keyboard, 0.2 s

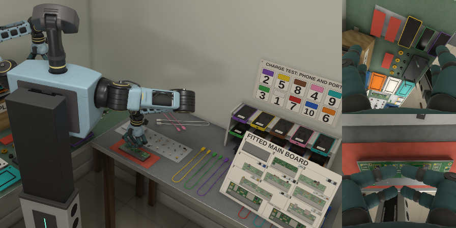R -105 1101 1410, -5 100 -7, 82 0 -58, 4, tips 19 -10 109, 19 10 110, -19 10 109, -19 -10 109. L -596 805 1637, 0 100 0, 97 0 -25, 112, tips 19 66 131, 19 -66 131, -19 -66 131, -19 66 131. Base. Camera 1982, 4 53 84, 100 -7 0

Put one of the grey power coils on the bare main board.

R> d44 r1 w1 q1
